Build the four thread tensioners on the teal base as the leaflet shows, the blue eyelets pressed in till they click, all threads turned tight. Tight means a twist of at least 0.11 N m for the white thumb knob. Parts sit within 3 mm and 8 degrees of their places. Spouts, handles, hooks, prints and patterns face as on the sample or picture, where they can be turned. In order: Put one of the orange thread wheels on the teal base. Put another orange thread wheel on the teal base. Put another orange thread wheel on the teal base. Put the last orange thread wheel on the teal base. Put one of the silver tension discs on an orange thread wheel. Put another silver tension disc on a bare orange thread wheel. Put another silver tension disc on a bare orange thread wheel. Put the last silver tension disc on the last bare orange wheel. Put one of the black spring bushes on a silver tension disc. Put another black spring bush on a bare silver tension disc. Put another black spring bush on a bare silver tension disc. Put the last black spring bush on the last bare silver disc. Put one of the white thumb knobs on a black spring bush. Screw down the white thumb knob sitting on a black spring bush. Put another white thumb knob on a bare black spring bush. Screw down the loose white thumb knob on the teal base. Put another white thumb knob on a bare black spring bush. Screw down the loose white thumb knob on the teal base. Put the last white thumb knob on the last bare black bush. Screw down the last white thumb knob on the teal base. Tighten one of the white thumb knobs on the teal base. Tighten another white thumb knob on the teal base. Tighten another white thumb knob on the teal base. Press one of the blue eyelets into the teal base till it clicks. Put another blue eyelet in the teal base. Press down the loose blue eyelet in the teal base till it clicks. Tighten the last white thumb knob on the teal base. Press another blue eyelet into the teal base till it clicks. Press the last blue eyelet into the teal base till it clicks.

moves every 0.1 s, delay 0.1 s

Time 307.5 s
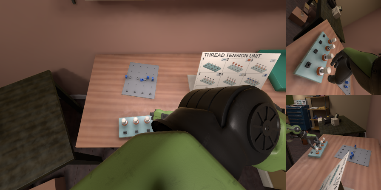C562 R525672307508589545401500517033t515523624i524571625m506571625r490540566e602594253 E460562

R499510500500504500500
R500508500
R500505501500501500500
R500503500500501500500
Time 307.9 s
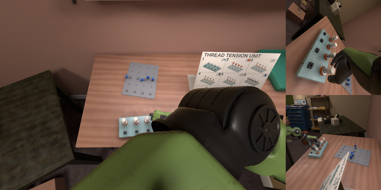C562 R525676307510589544402500521033t515523624i524571625m506571625r490540566e599598248 E460562

hold
hold
hold
Rt500504500i500496500m500495500
hold
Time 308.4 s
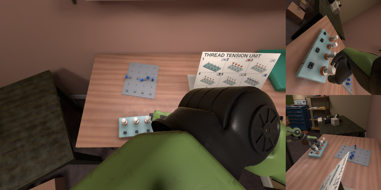C562 R525677307510589544402500522033t515523624i524571625m506571625r490540566e598599247 E460562

Rt500504500i500495500m500495500
Rt500504500i500495500m500495500
Ri500495500m500495500
Rt500503500i499500500m500498500
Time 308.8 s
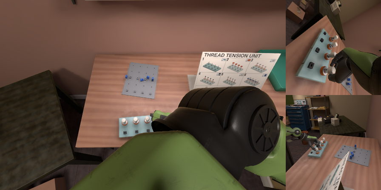C562 R525677307510589544402500522021t515528624i524565626m506564625r490540566e598599247 E460562

Rt500504501i500501500m500501500
Rt501507498i499495498m500495498
Rt503523491i498485495m500487494r500501498
Rt505536482i497478492m499479490r500500497
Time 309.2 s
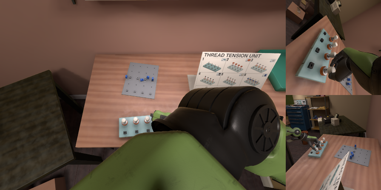C562 R525677307510589544402500522017t515531624i524564625m506563625r490540565e598599247 E460562

Rt505539480i497477491m499478489r500500497
R500500500r500500497
Ri496477491r500500497
Rt505538480m502481490r500500497
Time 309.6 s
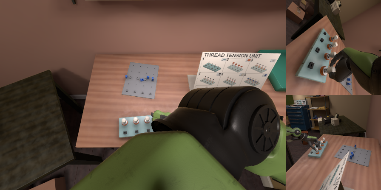C562 R525677308510589544402500522014t515532624i525563625m503560624r490541562e598599247 E460562

R499500500498503500500r500501497
R499500501494509501500
R499500501491513503500r500501497
R499499502491514504500
